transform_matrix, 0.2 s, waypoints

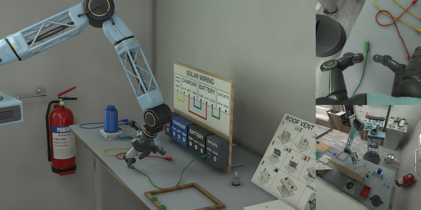R 604 -225 49, 4 58 -82, 99 11 12, 24, tips 0 -25 157, 30 125 157, 0 23 160, -30 125 157. Camera -490 -1793 780, 59 77 -25, 79 -61 0
matrix: -0.157 0.987 0.037 0.604 0.811 0.108 0.575 -0.225 0.564 0.121 -0.817 0.049; gripper: 0.024; thumb: 0.000 -0.025 0.157; index: 0.030 0.125 0.157; middle: 0.000 0.023 0.160; ring: -0.030 0.125 0.157

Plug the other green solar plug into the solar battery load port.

matrix: -0.156 0.987 0.037 0.605 0.812 0.106 0.575 -0.224 0.563 0.120 -0.818 0.046
